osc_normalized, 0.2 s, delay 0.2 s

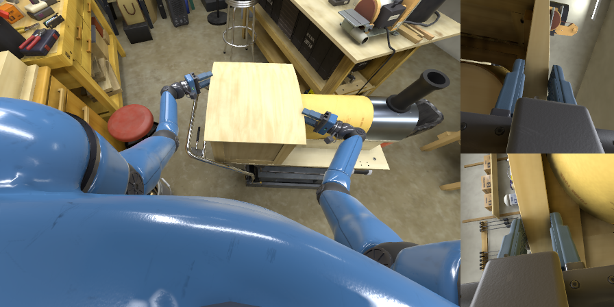R 625 -171 805, 25 97 0, 1 -1 -100, 32. L 733 308 804, 72 -69 0, 0 0 100, 31. Base. Camera 88 17 1391, 41 12 -91, 28 -96 0

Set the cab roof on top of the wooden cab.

[0.000, 0.000, 0.000, 0.000, 0.000, 0.000, -0.29, 0.000, 0.000, 0.000, 0.000, 0.000, 0.000, -0.31, 0.000, 0.000, 0.000]
